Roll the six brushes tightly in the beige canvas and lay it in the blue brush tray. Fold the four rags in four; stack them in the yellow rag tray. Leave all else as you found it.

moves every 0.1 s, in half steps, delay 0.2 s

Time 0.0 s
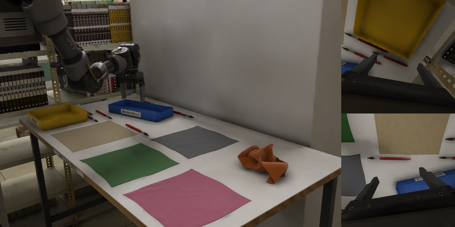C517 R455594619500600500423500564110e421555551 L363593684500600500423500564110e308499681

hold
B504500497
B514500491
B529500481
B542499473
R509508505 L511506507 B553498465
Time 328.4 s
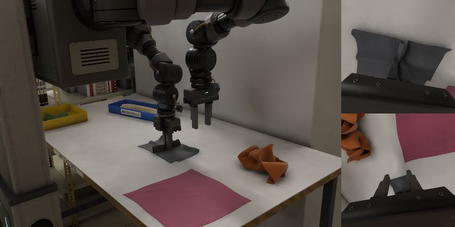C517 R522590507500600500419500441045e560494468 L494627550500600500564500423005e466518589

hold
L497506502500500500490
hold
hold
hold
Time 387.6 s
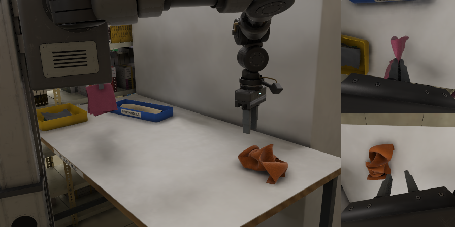C517 R557588486500600500438500422034e550489433 L417580621500600500559500420003e362488614

hold
hold
hold
hold
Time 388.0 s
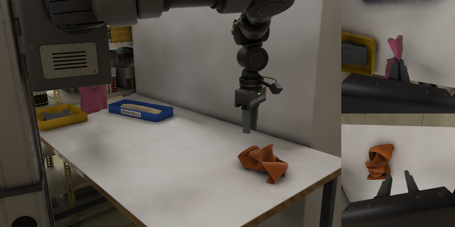C517 R557588486500600500437500422034e550489433 L410580625500600500559500420003e358484610

hold
hold
L467498516
L433498534
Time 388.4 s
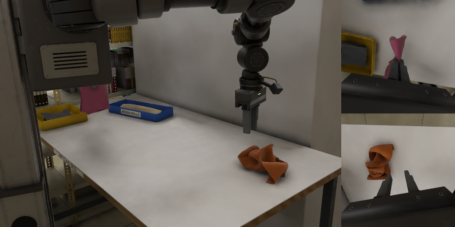C517 R557588486500600500437500422034e550489433 L410580625500600500559500420003e358484610

L408496544
L406496545
L409498545e465490464
L410498547e471492469
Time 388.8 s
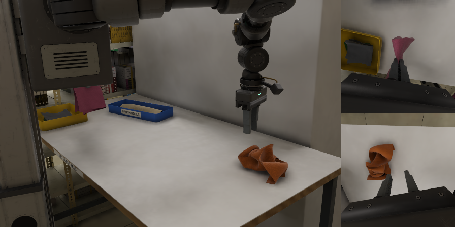C517 R557588486500600500438500422034e550489433 L400579630500600500559500420003e352482605

L413500545e480494478
L412498546e489492486
L410500547e493494491
L413498545e498498497
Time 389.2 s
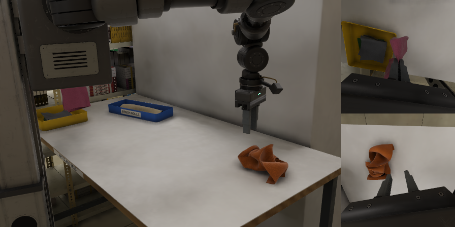C517 R557588486500600500437500422034e550489433 L382579639500600500559500420003e347480599

L431500536
L448500528
L466500524
L471500528
